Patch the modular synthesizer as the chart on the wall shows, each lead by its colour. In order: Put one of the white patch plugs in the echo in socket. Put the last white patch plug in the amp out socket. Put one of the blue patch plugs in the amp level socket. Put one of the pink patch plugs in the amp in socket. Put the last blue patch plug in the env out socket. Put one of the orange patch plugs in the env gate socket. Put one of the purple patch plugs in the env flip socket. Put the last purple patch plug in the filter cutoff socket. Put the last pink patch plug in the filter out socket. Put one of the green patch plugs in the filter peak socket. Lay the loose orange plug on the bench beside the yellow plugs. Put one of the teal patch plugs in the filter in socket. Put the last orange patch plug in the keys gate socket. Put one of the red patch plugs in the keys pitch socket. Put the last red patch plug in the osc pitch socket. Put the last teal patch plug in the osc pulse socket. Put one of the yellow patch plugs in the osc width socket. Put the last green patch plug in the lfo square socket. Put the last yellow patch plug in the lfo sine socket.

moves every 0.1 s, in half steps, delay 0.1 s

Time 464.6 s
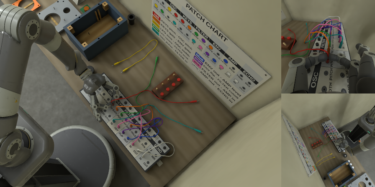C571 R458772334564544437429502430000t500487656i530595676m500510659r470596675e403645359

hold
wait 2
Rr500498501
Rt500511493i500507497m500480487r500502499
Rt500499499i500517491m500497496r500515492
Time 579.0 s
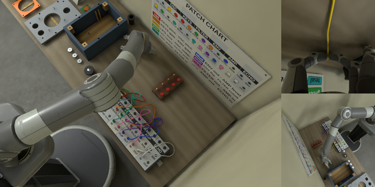C571 R493787419505592539405492531003t500484657i530610669m500511661r470608670e462669314

R499476498i500492504
R500488500
Ri500496502
Ri500495502
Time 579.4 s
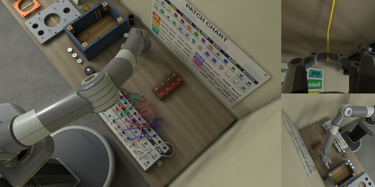C571 R493782418505592539405492531004t500484657i530600674m500511661r470608670e462666313

hold
R497488497t500507496m500489493
R486456491499498498500t500508496m500487492
R474424483493494492500
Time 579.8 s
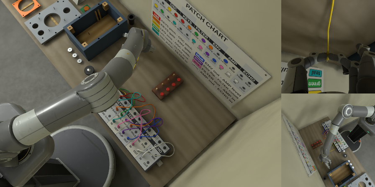C571 R492780418505592539405492530003t500484657i530595676m500511660r470608670e461665312

R463406476479482480500t500510494m500484490
R453406474467474470500t500512493m500481488
R440410468461470468500t500514492m500478486
R426416456458470470500t500516490m500476484
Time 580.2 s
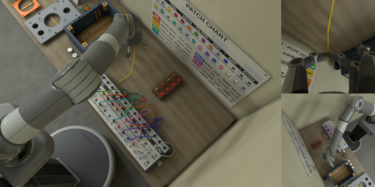C571 R483761412516595525402513516003t500484658i530595676m500511660r470608670e451644314

R416426445456470470500t500517488m500473481e416420523
R406436438455470473500t500518487m500472479e417430518
R401444434455472473500e415438519
R398454429454472475500e417448518
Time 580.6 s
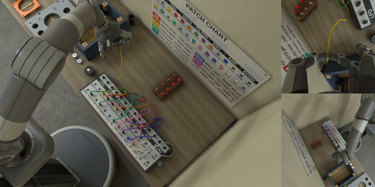C571 R464745399535594501407534485003t500485658i530595676m500511661r470608670e433625318

R398472422452472478500e429466522
R402494416449472480500e442484532
R414514418448472482500e458502545
R421528422448474484500e467518558
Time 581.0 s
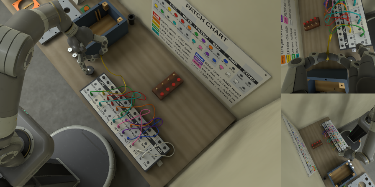C571 R443740381552583479421538453003t500485658i530595676m500511661r470608670e416617322

R429536425447474485500e470532570
R435540429447474485500e469544579
R445542438450474483500e466556587
R455544447451474481500e460568594
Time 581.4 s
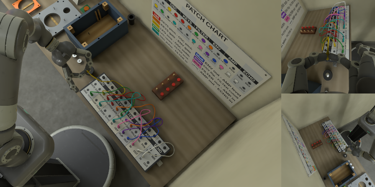C571 R429748365567564463437523426003t500485658i530595676m500511661r470608670e409622336

R467544461452474476500e451582597
R480544471456476477500
R493548481469484482500t500517488i500499501m500474482
R501550487482492488500t500518487i500499500m500472480
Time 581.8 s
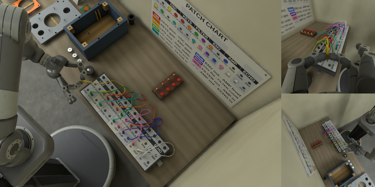C571 R423757357583538460455504411003t500485658i530595676m500511661r470608670e399639356

R504546490491496495500t500517488i500498501m500474482r500499500e494556533
R502536495t500514491i500496502m500479487r500498501e507536517
R503518497t500510493i500495502m500484491r500498501
Rt500509494i500498501m500486492r500502499
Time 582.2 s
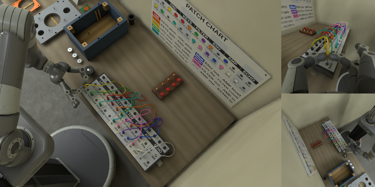C571 R424766355586533460458501409003t500485658i530592678m500511661r470603674e396651364

Ri500501499r500505497
Ri500503499
R500502500499500496500
R498512501492498486500
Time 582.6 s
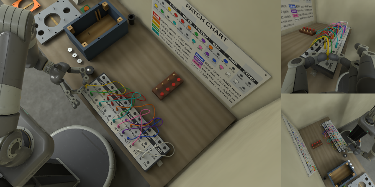C571 R424766355586533460458501409003t500485658i530592677m500511661r470606672e396652364

R496520501487498479500i500501499r500501499
R497516503t500510494m500485491
R500512500t500509494m500486491
R503512497500500500500
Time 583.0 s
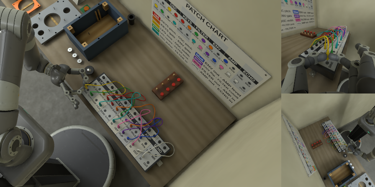C571 R423769355589521459459500409003t500485658i530593677m500511661r470604673e389660369

R504514499i500501500e506514504
R502512499e510512503
R504508499
hold
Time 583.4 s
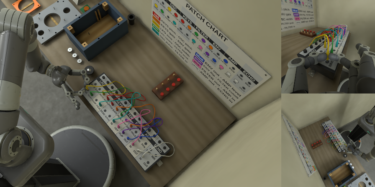C571 R424772355589521459459499409003t500485658i530595676m500511661r470603674e390663370

R500502500
hold
R500502500
Rm500485491
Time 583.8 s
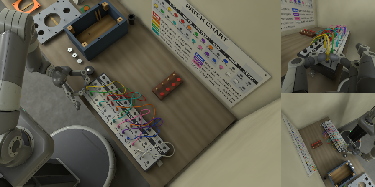C571 R424772355589521459459499409003t500485658i530595676m500511661r470602674e390664370

R498502501t500510494m500484490
R498504501t500512492m500481487
R498504501t500514491m500478485
R498504501501500504500t500516490m500475483
